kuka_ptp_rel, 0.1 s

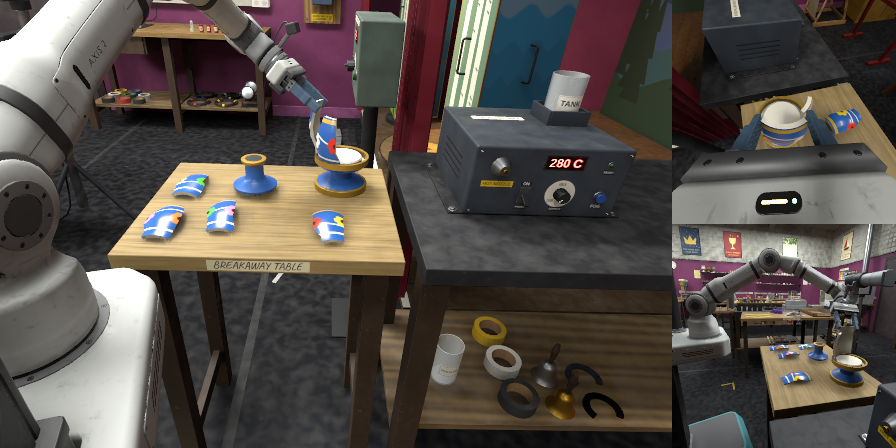R joints 27 54 63 -54 78 107, 580 -468 202, -43 -67 -61, -88 47 10, 63. Torso joints 544. Camera -360 -228 465, 82 -26 -52, -28 -96 4

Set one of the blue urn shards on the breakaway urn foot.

PTP_REL {A1 0.15, A2 0.05, A3 0.17, A4 -0.10, A5 -0.23, A6 0.10}
GRIP(53.8)
